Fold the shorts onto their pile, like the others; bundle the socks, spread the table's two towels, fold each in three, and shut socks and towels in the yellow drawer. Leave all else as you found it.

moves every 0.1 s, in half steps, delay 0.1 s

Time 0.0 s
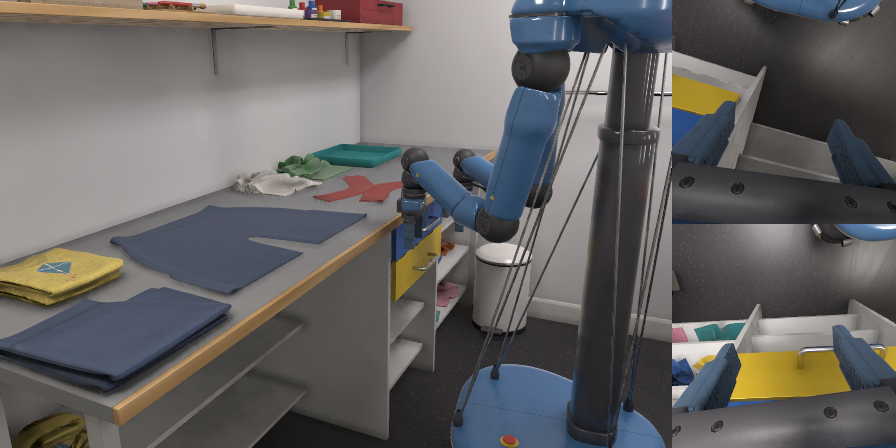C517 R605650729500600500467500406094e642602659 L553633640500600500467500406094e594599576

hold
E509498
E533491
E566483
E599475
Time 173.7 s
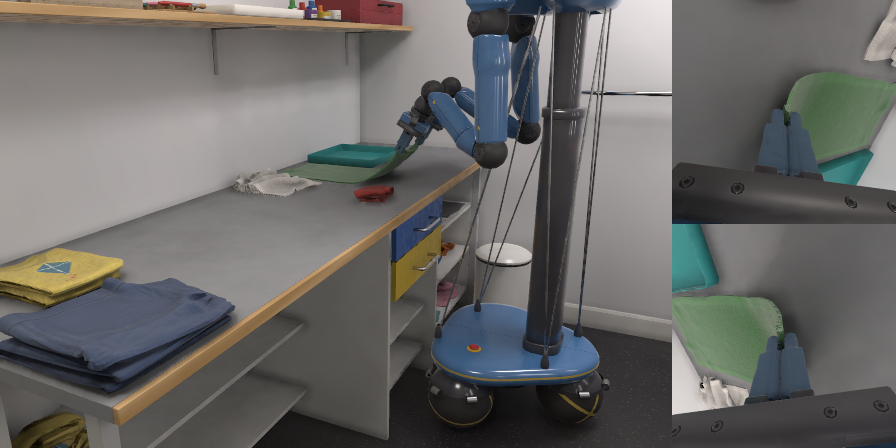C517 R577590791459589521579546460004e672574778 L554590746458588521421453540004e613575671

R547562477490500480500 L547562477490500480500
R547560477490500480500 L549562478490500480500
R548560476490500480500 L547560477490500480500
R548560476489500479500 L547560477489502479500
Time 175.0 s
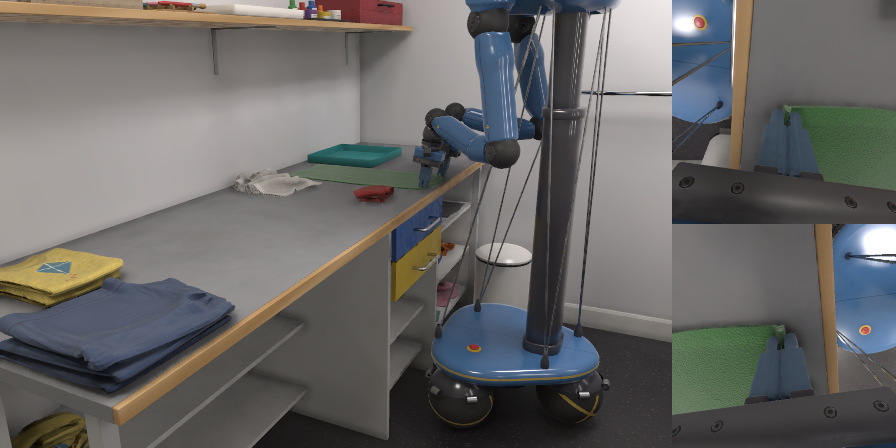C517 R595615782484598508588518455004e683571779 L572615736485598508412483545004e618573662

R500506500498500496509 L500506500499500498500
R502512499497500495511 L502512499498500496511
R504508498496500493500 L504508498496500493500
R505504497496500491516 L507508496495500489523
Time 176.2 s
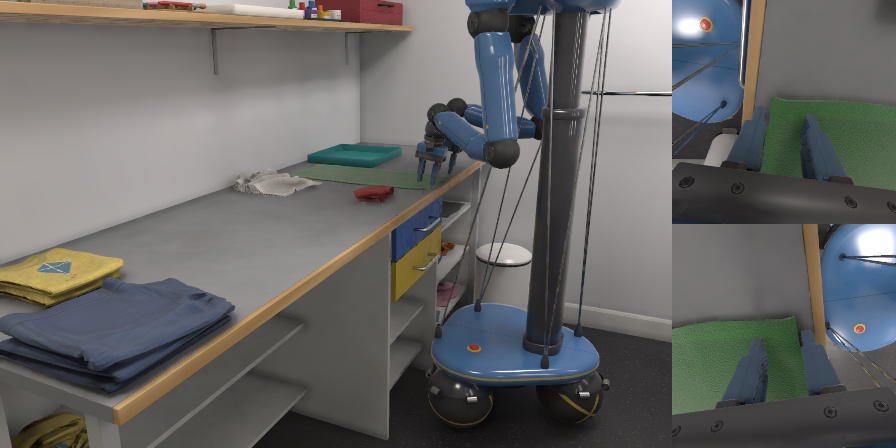C517 R596609781481598510587521456036e684571780 L573608736481598509413479544036e617572661

R468456516512500523500 L468456516512500523500
R457460521512500523500 L457460521511500521500
R450466525512500523500 L450466525511500521500
R446470527510500520500 L446472527511500521500
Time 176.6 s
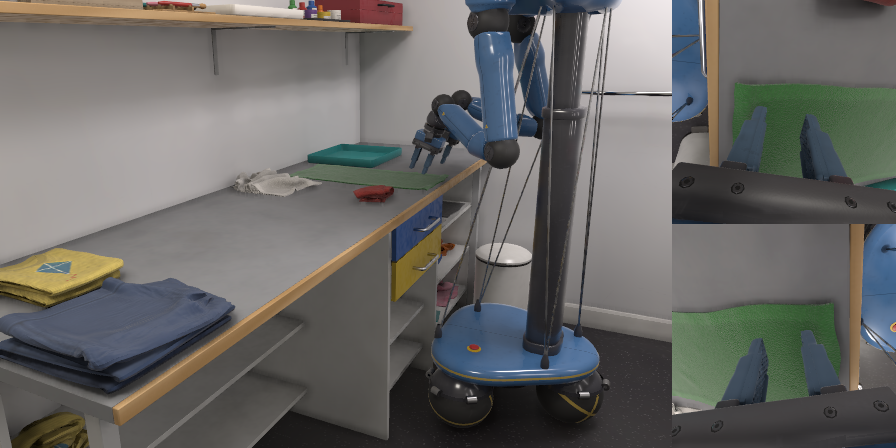C517 R587600786465592518582540458036e684571780 L564600740465592518418461542036e616573662

R441476529506500513500 L439476530
R434482533502500504500 L434482533
R427486537498500496500 L427484537499500498500
R423486538497500495500 L425486537497500495500
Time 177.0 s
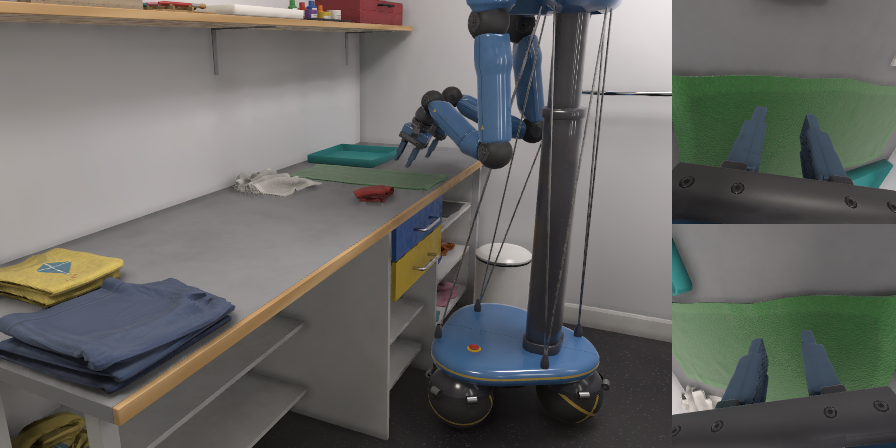C517 R573595793461590520580544459036e669574777 L550595748461590520420456541036e612575674

R423488538497500495500 L423488538497500495500
R425490537497500495500 L425490537497500495500
R427490537496500493500 L427492537497500495500
R425492537497500495500 L425492537497500495500
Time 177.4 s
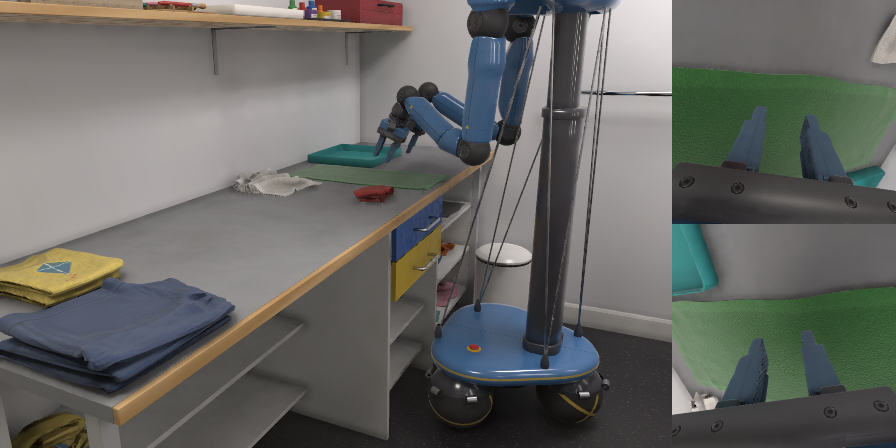C517 R556593802465592517582539458036e647575780 L533593756465592518418461542036e600575691

R423494538497500495500 L425494537497500495500
R427496537497500495500 L427496537497500495500
R441498529498500496500 L439498530498500496500
R459498521499500498500 L459498521499500498500
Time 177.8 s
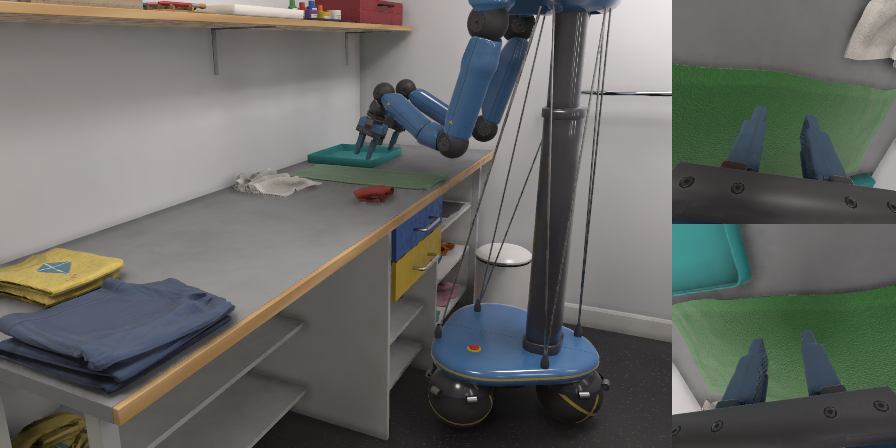C517 R541593810469594515584535458036e630571784 L517593764469594516416465543036e587571703

R480498510 L480498510
L496496502500500500500
hold
hold
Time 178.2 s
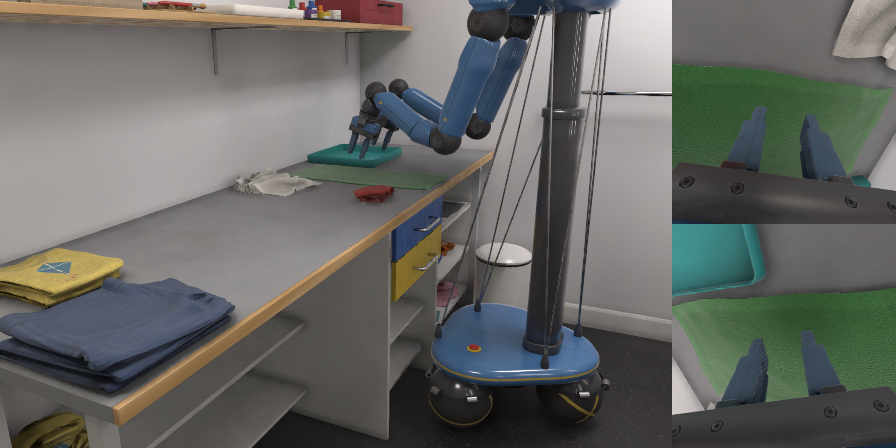C517 R538592811469594515584534458036e627570785 L515592765470594516416466543036e584570705

hold
hold
L500502500
hold
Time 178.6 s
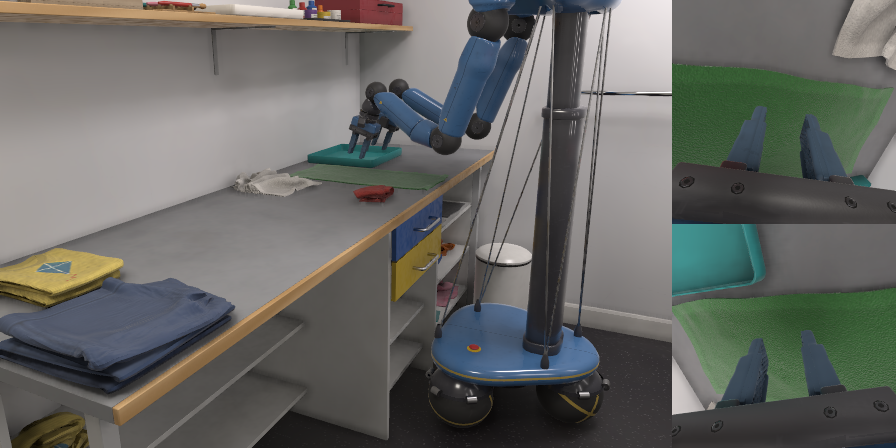C517 R538592811469594515584534458036e627570785 L515592765470594516416466543036e584570705

hold
hold
B500503500
B500510500
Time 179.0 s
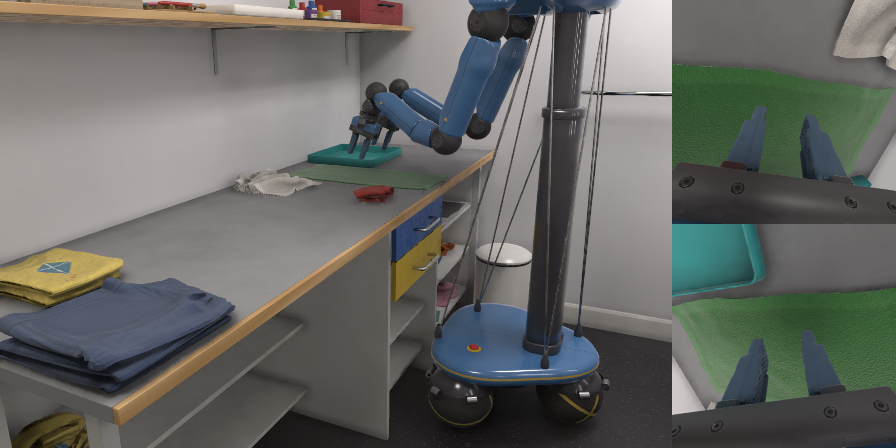C517 R538592811469594515584534458036e627570785 L515592765470594516416466543036e584570704

R499498498 B500521500
L498500496 B499533500
B499543500
B499550501
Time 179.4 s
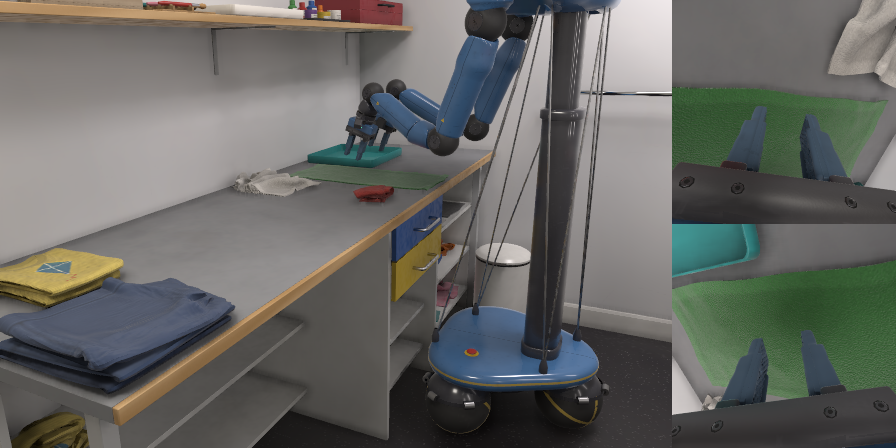C517 R533592799469594515584534457036e621570773 L509592754469594515416466543036e579570693

B499554501
B499556500
B499556500
B499554500
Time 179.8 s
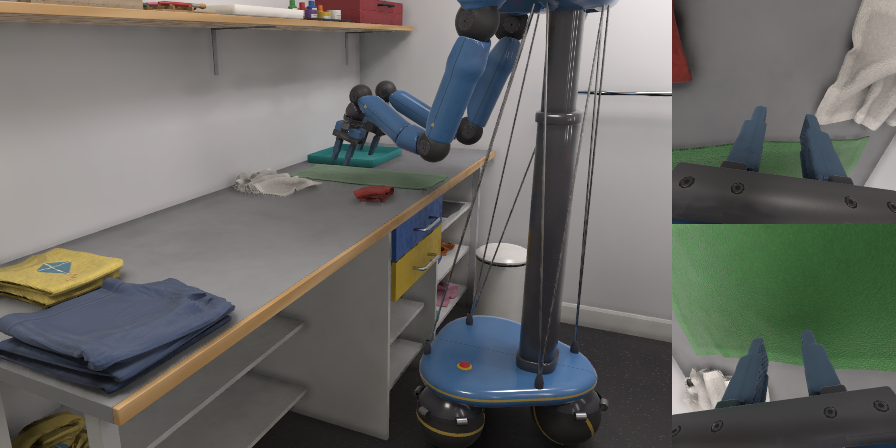C517 R521592776469594515584534458036e610570751 L498593731470594516416466543036e568570670

B499550500
B499544500
B499535500
B500525500
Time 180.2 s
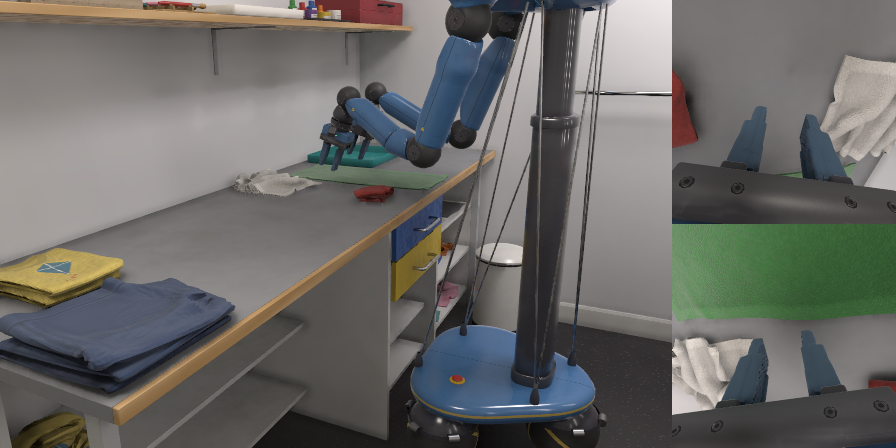C517 R512592758469594516584534458036e602570733 L489593712470594516416466542036e559570652

B500514500
hold
hold
hold
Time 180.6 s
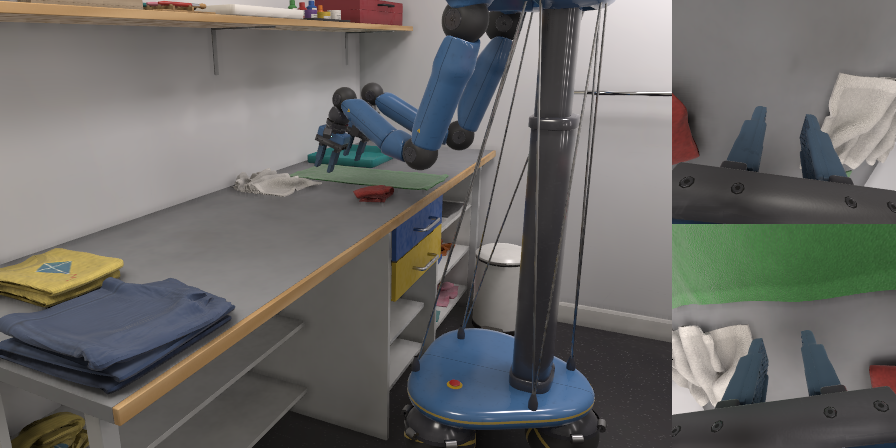C517 R511592755469594515584534458036e600570730 L488593710470594516416466543036e558570649

hold
hold
hold
hold
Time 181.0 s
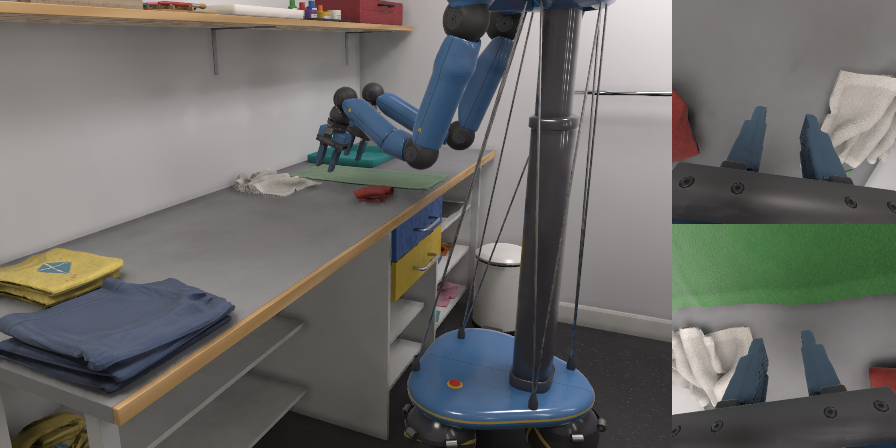C517 R511592755469594515584534458036e600570730 L488593710470594516416466542036e558570649

hold
hold
hold
R500502500 L500502500
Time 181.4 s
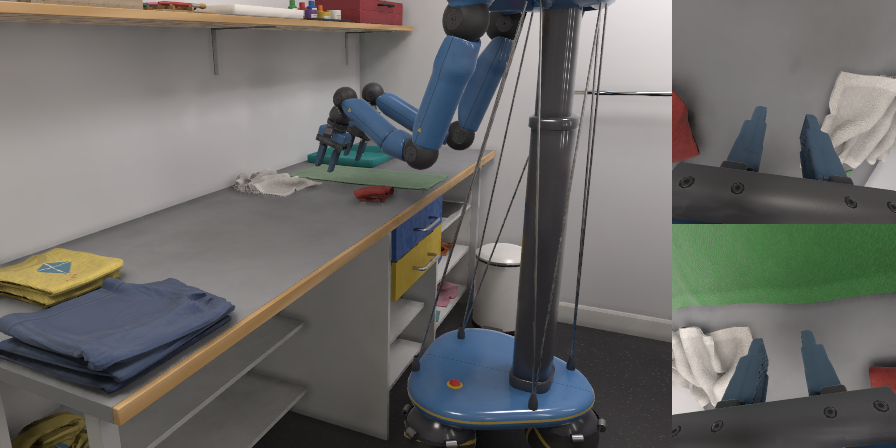C517 R511592756469594515584534458036e600570730 L488592710470594516416466543036e558570649

R499512498e500512500 L499512498e500512500
R500524500e500526500 L500524500e500526500
R500526500e500530500 L500526500e500530500
R500516500e500518500 L500516500e500518500
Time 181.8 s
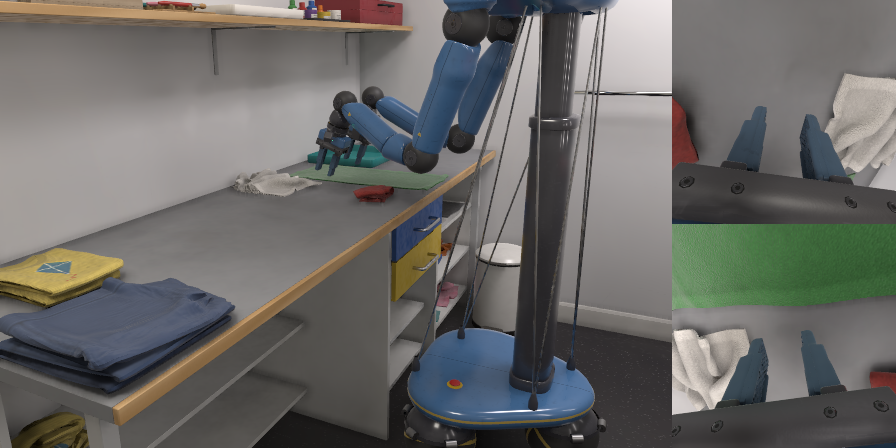C517 R511597755469594515584534458036e600575730 L488597710470594516416466543036e558574649

R500504500 L500504500
hold
hold
hold
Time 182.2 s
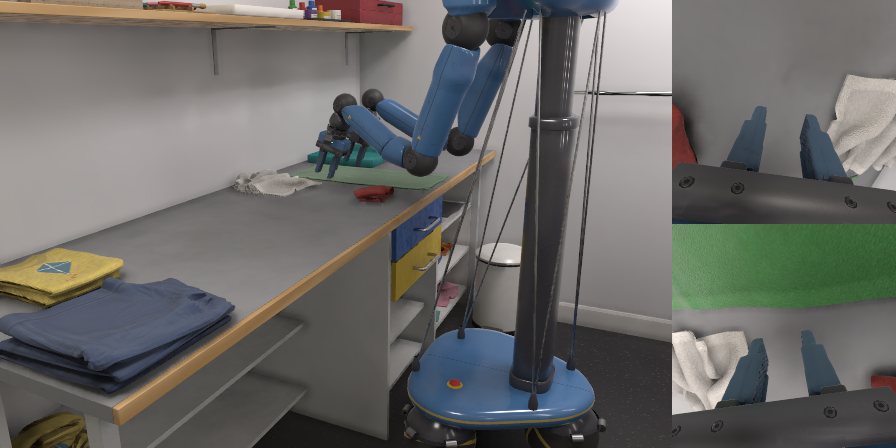C517 R511597755469594515584535458036e600575730 L488597710470594516416466543036e558575649

R498500501 L498500501
R486500503499500498500 L485500505499500498500
R470502503497500495500 L469502509497500495500
R453508503496500491500 L450506516496500491500
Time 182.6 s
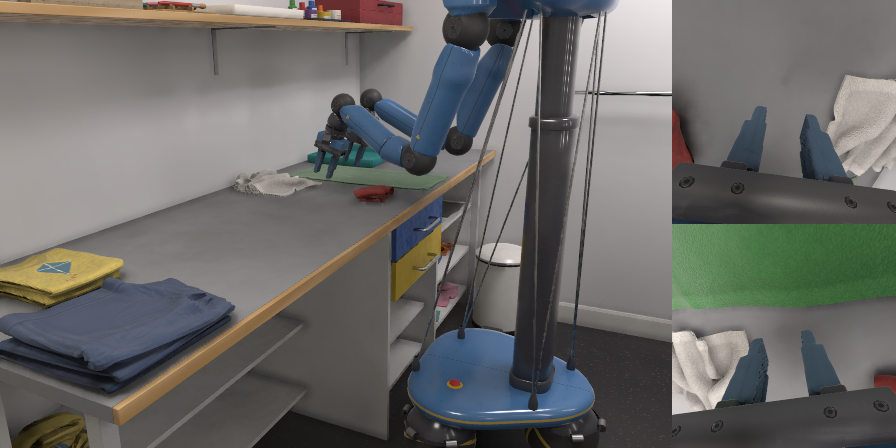C517 R508597756471595514584533457036e596574731 L485598711471595515416468543036e555573651

R438512506495500489500 L436512520495500489500
R435518508494500487500 L430518521495500489500
R437522509494500487500 L433522522495500489500
R442526509494500487500 L436526523494500487500
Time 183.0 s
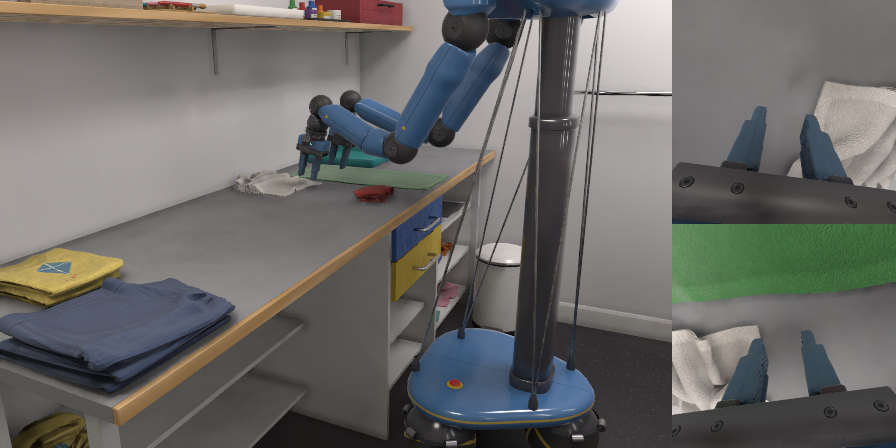C517 R494602758480597510587522456036e581566734 L470602716480597510413477544036e541565660

R445530510494500487500 L439530521494500487500
R451538509494500487500 L446536518494500487500
R457542508494500487500 L454542516494500487500
R468540507495500489500 L464540513495500489500
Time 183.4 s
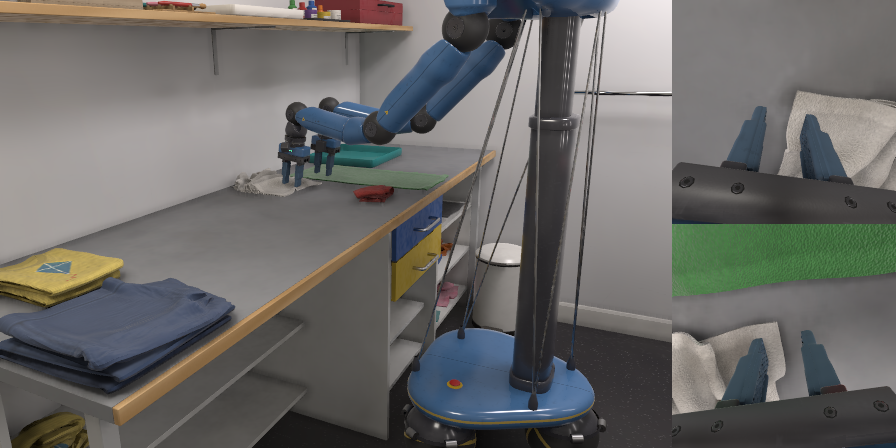C517 R483610760490599505589511455036e567554738 L458610720490599505411489545036e527551668

R479534506496500491500 L474532511496500493500
R490520503 L487518506498500496500
R497506499 L498506501499500498500
R502500499 L502500499
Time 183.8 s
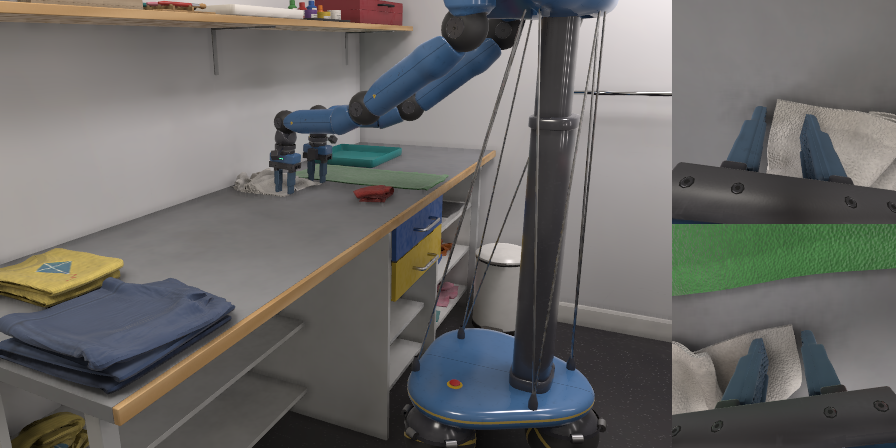C517 R480615760494600503589506455036e560547740 L455615722494600503411494545036e520541672

hold
hold
hold
L513488503504500503500
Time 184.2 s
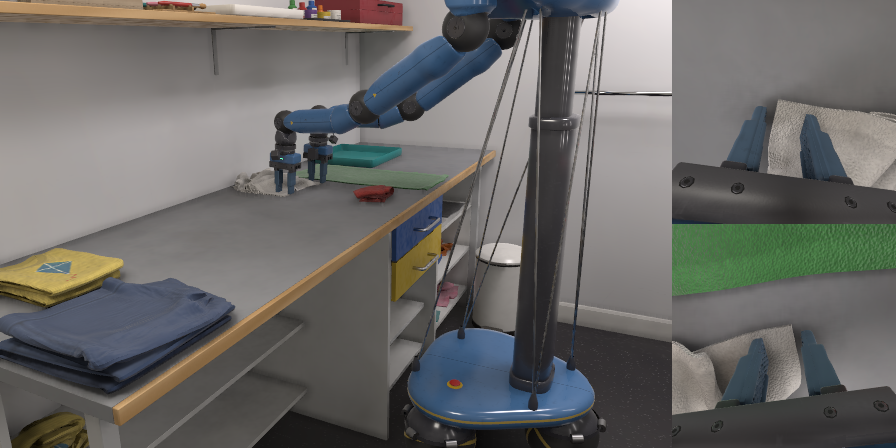C517 R480615760494600503589507455036e561547740 L455615722494600503411494545036e520541672

L529474504504500504504
L545462505508500507500
L555452506510502511508
L565452506512502510500
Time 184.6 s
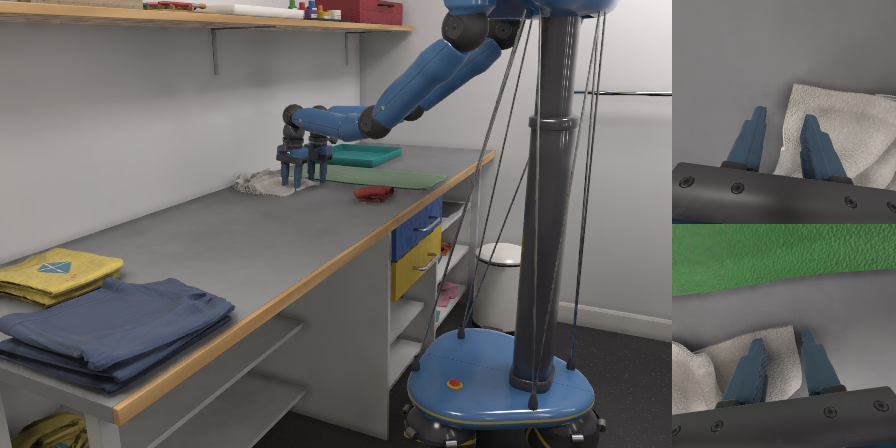C517 R480615760494600503589507455036e561547740 L463607723489599509412486545044e531555667

L569458508512500510500
L575470507511500508500
L580484509510502506503
L582494508509502504500
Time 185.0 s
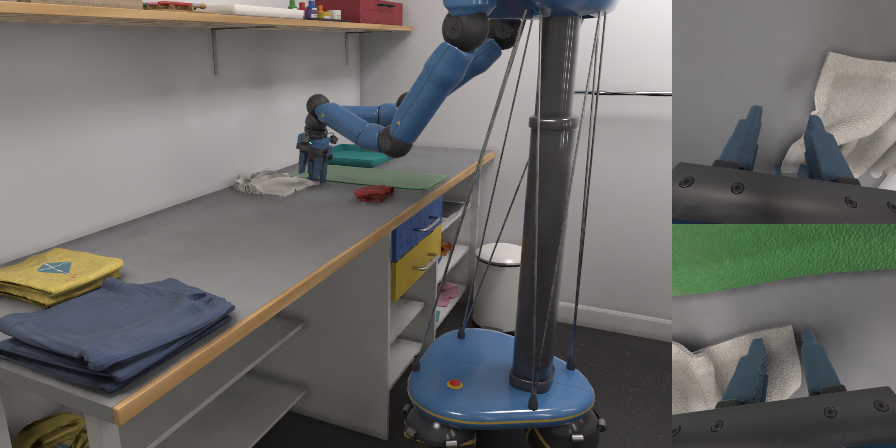C517 R480615761494600503589507455036e561547740 L479600724482597517413476544047e545566661

L582498508507502501500
L584498507504502500500
L585498509504502500500
L583500510504500500500
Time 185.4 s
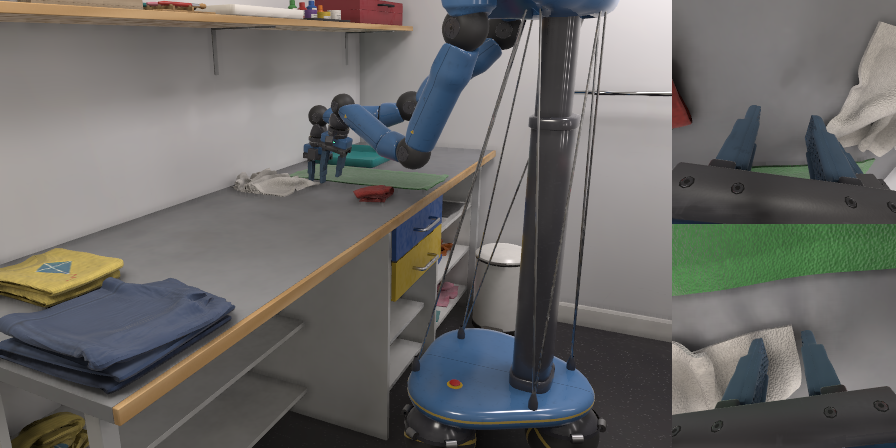C517 R480615760494600503589507455036e561547740 L498599726481596522414473544047e556572656

L582500508504500500500
L584500507504502500500
L584500507506502499503
L583500506506502499500
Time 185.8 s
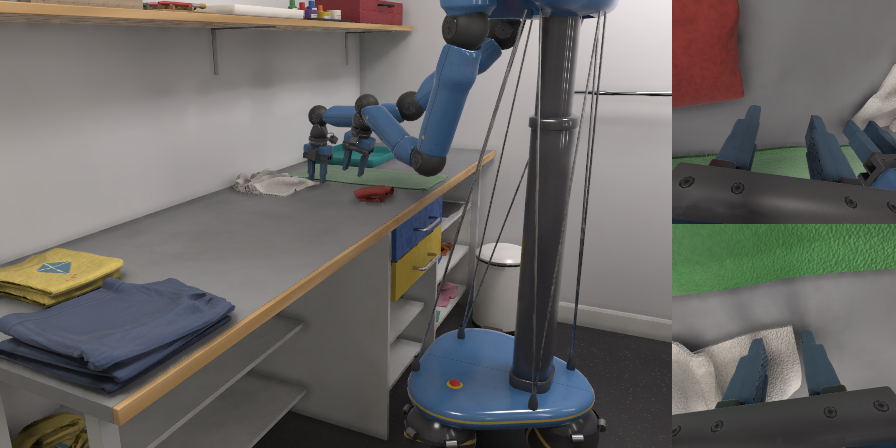C517 R480615761494600503589507455036e561547740 L516600728481595526415471543047e566576650

L580500505504502500500
L575510503500502496500
L566524498495500489500
L550546497489500483500
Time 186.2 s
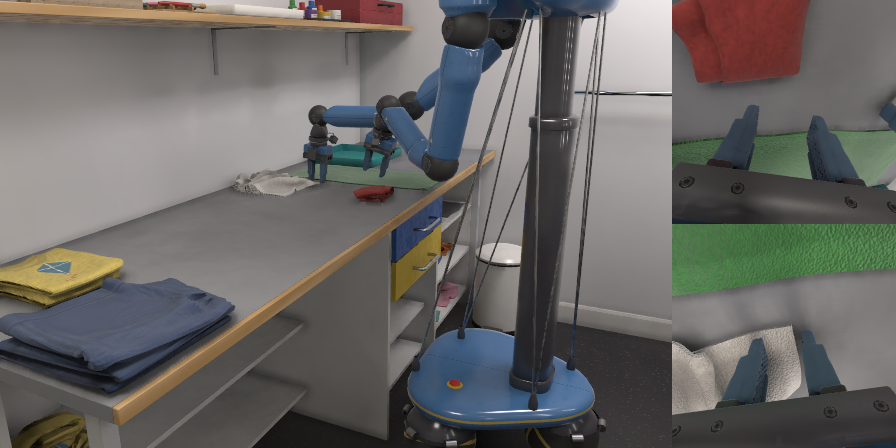C517 R480615760494600503589507455036e561547740 L533602728484595526414474544050e572578646

L534564497486500480500
L518560496489500483500
L504546496494500487500
L500524496496500493500
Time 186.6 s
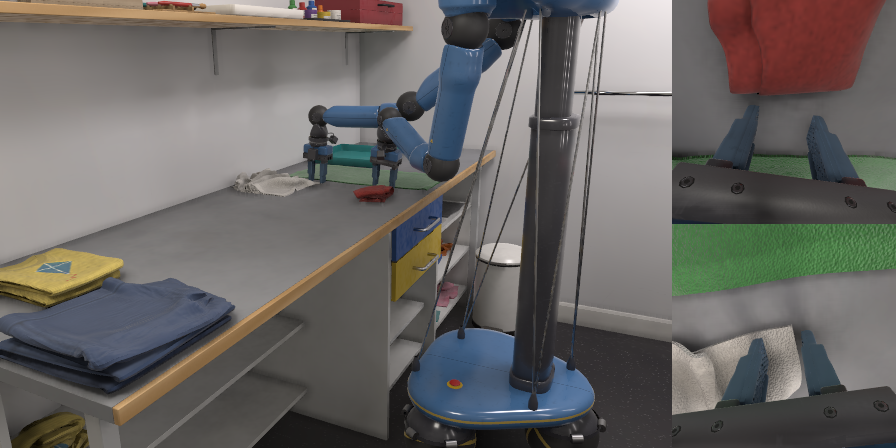C517 R480615761494600503589507455036e561547740 L537614727496598518412488545050e572578646

L499506498498500496500
hold
hold
hold
hold
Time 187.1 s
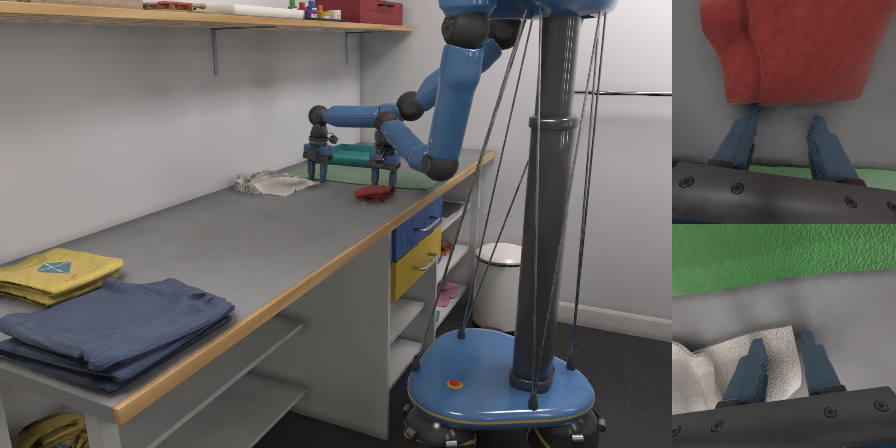C517 R480615760494600503589507455036e561547740 L537615727497599517411490545050e571578647

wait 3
L496498488
L490498476
L483500466498500501500
L479500457496498502500
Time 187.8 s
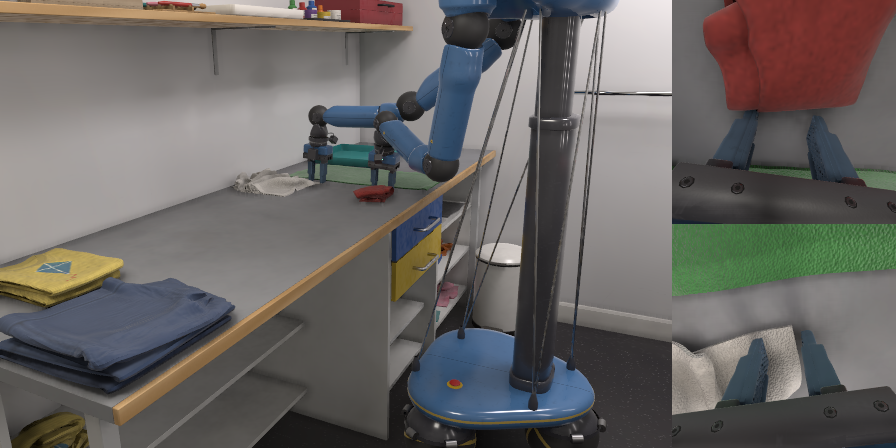C517 R480615761494600503589507455036e561547740 L536615723497599517411490545050e572578644

L477500453
L479500453496500502497
L476500452
L476500452
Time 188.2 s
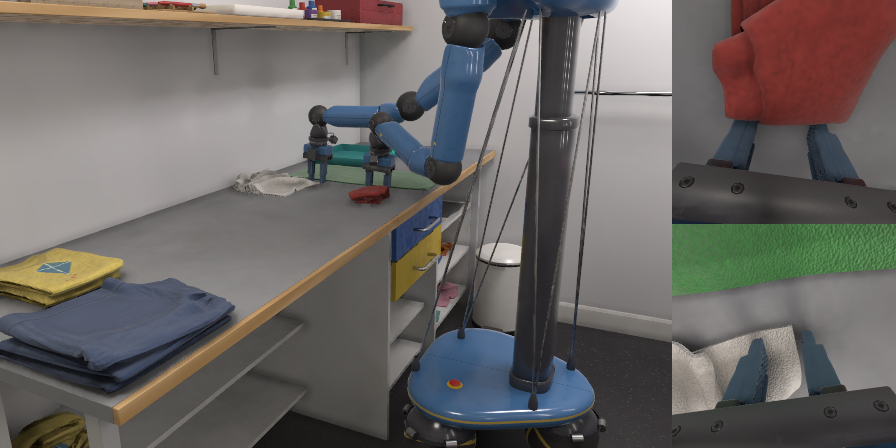C517 R480615760494600503589507455036e561547740 L530615713496599515411490545050e573579638

L477500453496500502500
L477500453
L477500453496500502500
L477500453
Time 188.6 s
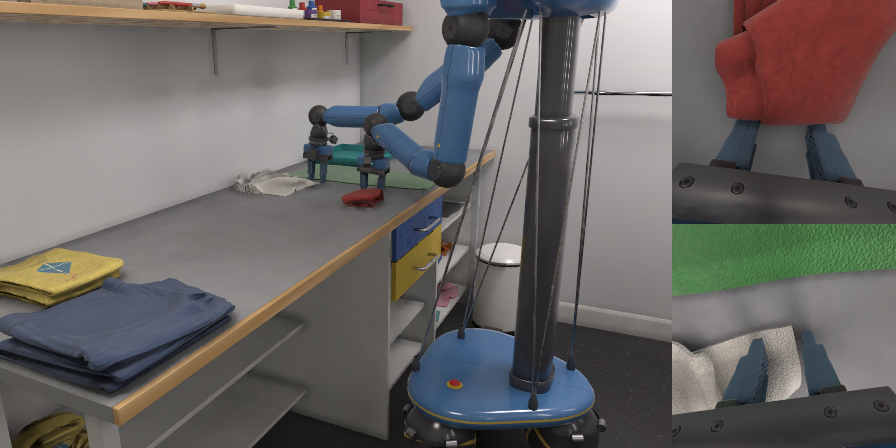C517 R480615760494600503589507455036e561547740 L525615703495599513411490545047e575580634

L479502453496498502503
L477500453
L476500452496500502500
L476500452
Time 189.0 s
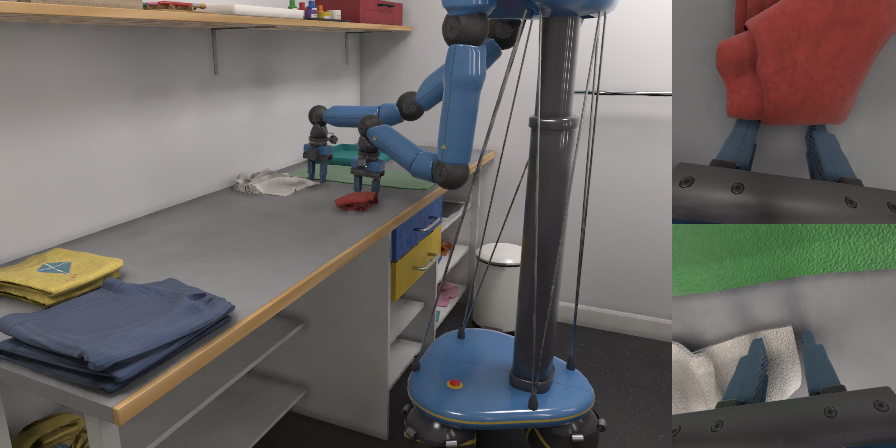C517 R480615760494600503589507455036e561547740 L520615693494599511411490545047e577580630

L477500453
L479500453496500502497
L479500453
L478500455496500502500
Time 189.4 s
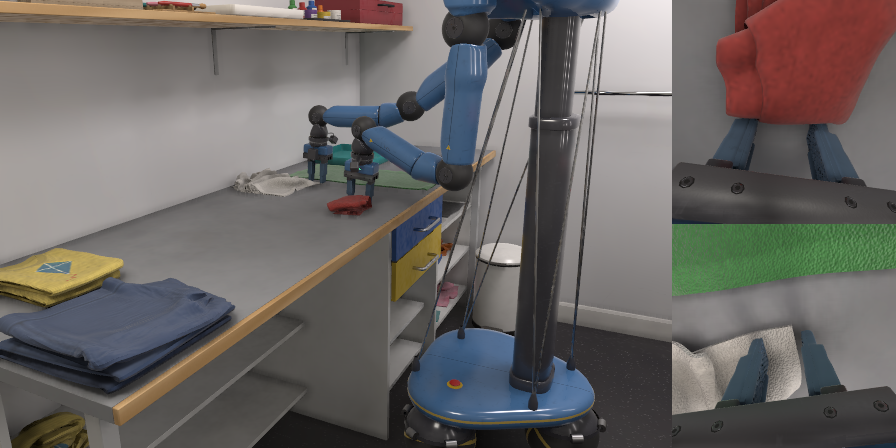C517 R480615760494600503589507455036e561547740 L515615682493599509411490545050e578580628

L481500462
L487500473
L494500487498498501500
hold
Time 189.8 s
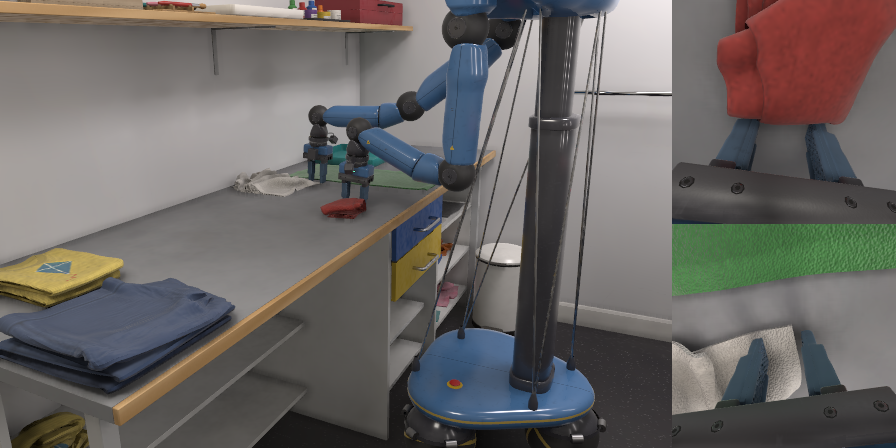C517 R480615760494600503589507455036e561547740 L511616675493599508411490545047e579580628

L500500500500500500503
hold
hold
hold
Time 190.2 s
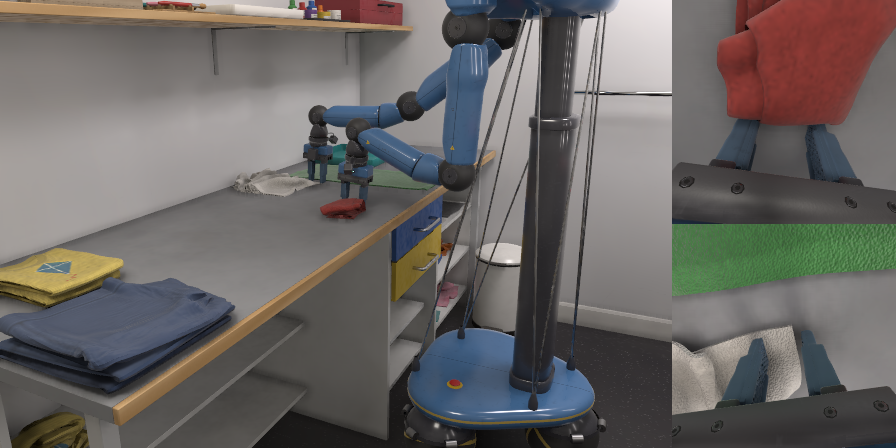C517 R480615761494600503589507455036e561547740 L511616675493599508411490545047e579580628

hold
L500498500500500500497
hold
hold
L500500500500500500509
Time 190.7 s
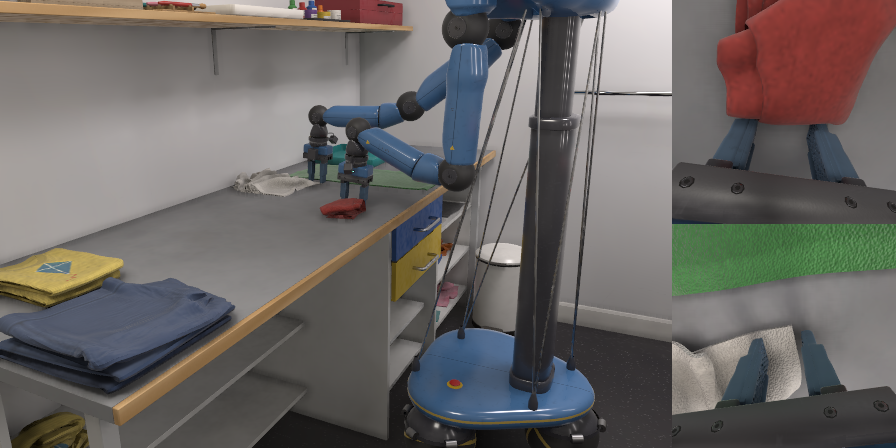C517 R480615760494600503589507455036e561547740 L511615675493599508411490545047e579580628

hold
hold
hold
hold
hold
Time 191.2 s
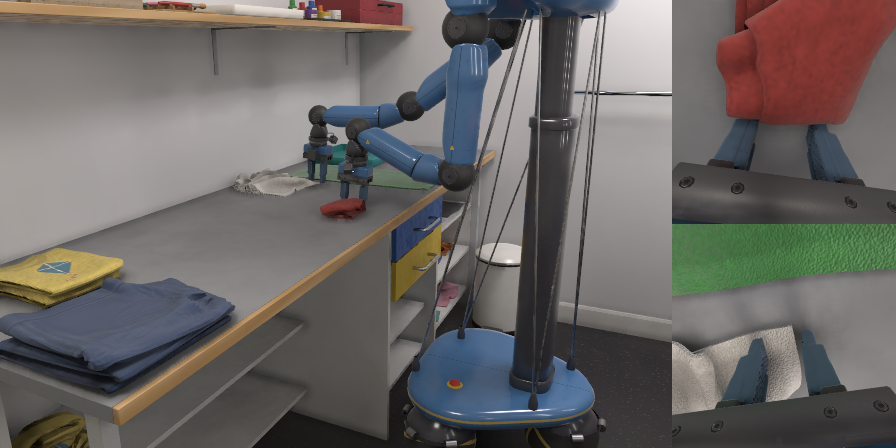C517 R480615760494600503589507455036e561547740 L511615675493599508411490545049e579580628

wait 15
L503490514498500505500
L503478532498500510496
L489464546502500513500
L471454554504498516493
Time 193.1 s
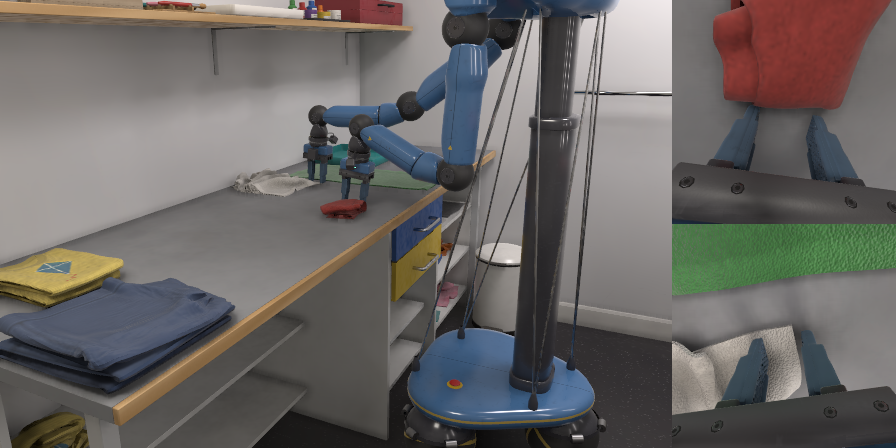C517 R480615760494600503589507455036e561547740 L510611681487599508412484545049e577580629

L454456556504498513500
L444464554505500511500
L436474552504502509497
L433484549504500507500
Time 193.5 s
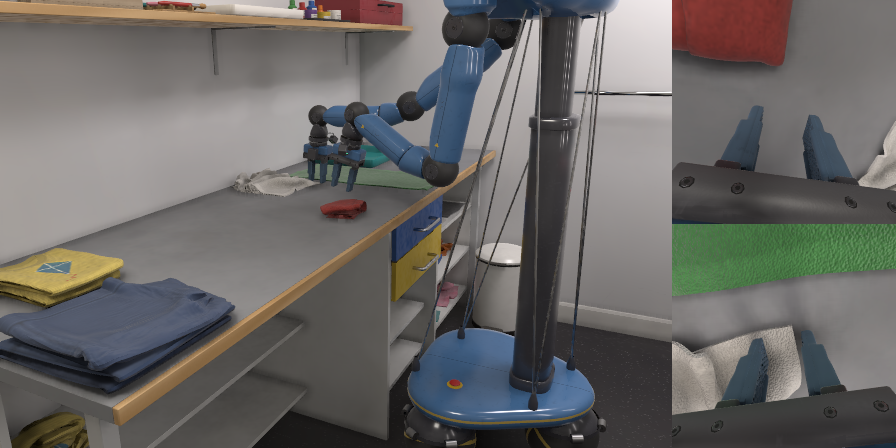C517 R480615761494600503589507455036e561547740 L499603693478597511414475544039e567579639

L432494547501500502500
L432500547498500496500
L432502547
L431504545500500496500
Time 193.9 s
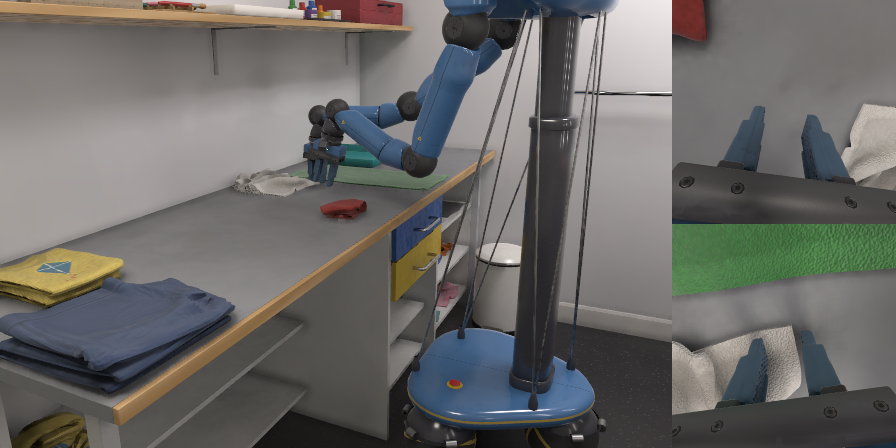C517 R480615760494600503589507455036e561547740 L483603704479597510413476544039e553573649

L430504544499500494497
L430504544497500495500
L432508543497500495500
L433512540497500495500
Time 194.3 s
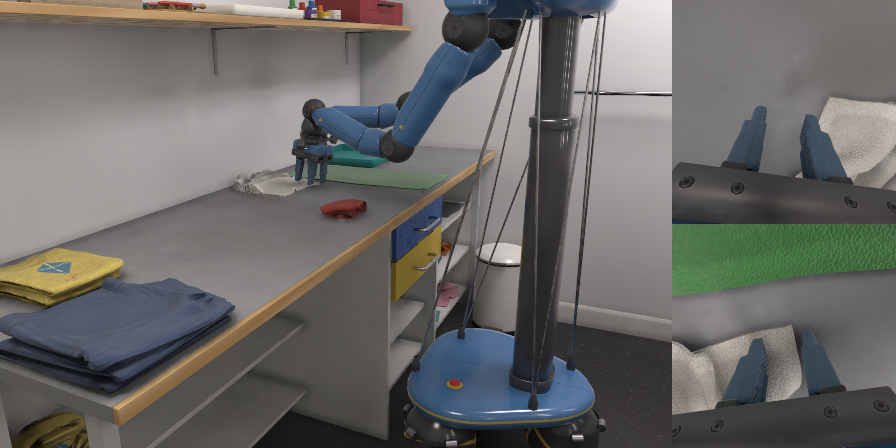C517 R480615760494600503589507455036e561547740 L468604714484598508412482544036e539563660

L441522534496500493500
L452534528495500489500
L461538521495500489500
L471536514496500491500
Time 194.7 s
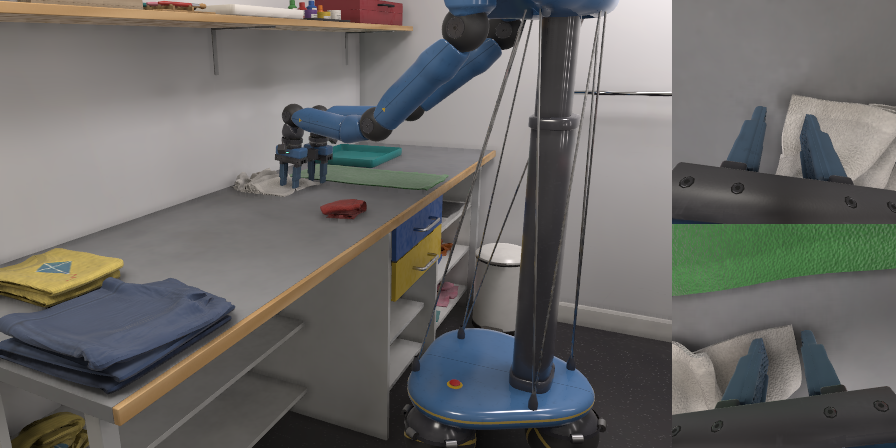C517 R480615761494600503589507455036e561547740 L457611720491600504411490545036e525548669

L484526508497500495500
L495510503499500498500
hold
hold
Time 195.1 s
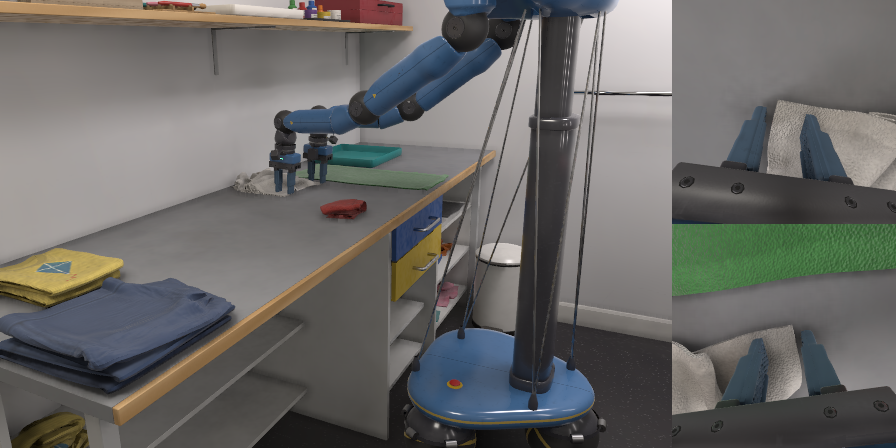C517 R480615761494600503589507455036e561547740 L454614721494600503411493545036e521541672

hold
R500506500 L500506500
R500512500 L500512500
R500514500 L502514499
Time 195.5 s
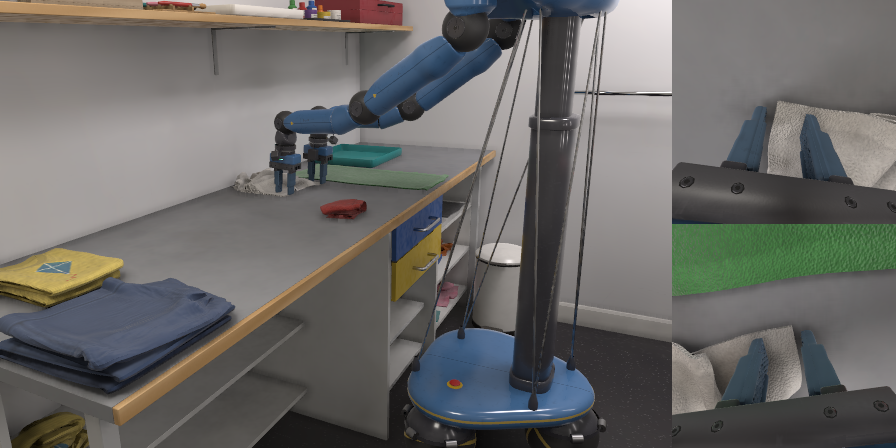C517 R480616760494600503589507455036e560547740 L455616721494600503411493545036e520541672

R502512499 L502512499
hold
hold
hold
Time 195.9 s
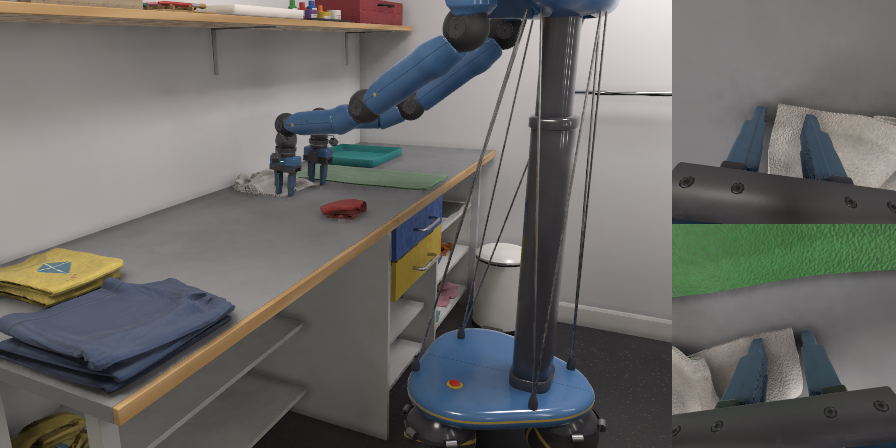C517 R480617760494600503589507455036e560547740 L455617721493600503411493545037e520540672

R498506501500500500493 L498504501500500500493
R495506503500500500486 L495504503500500500486
R491506504501500502500 L493504504501500502500
R489506505502500504479 L493504504502500504486
